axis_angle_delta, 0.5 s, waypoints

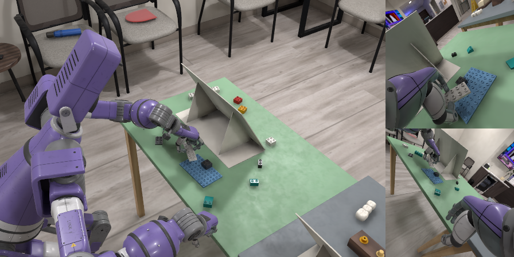R 447 -358 831, 0 0 -100, 77 64 0, 36, tips 15 21 124, 24 73 126, 6 72 125, -10 40 66. L 545 64 788, 0 0 -100, -100 5 0, 16, tips 17 -25 107, 17 -67 108, 6 -45 63, -10 -43 55. Base. Camera 196 -1059 1913, 23 72 -65, 95 -31 -1

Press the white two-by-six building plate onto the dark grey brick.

right position: 0.0 0.0 0.0; rotation: 0.99 -0.15 0.04 0.1; gripper: 3.6; thumb: 0.0 -0.1 0.0; index: 0.0 0.0 0.0; middle: 0.0 0.1 0.0; ring: 0.0 0.0 -0.1
left position: 5.0 -3.3 -2.4; rotation: 0.00 0.01 1.00 18.8; gripper: 0.1; thumb: 0.1 -0.8 -0.4; index: 0.2 1.1 -0.5; middle: 0.0 0.1 0.1; ring: 0.0 0.0 0.0
base: 0.0 0.0 0.0
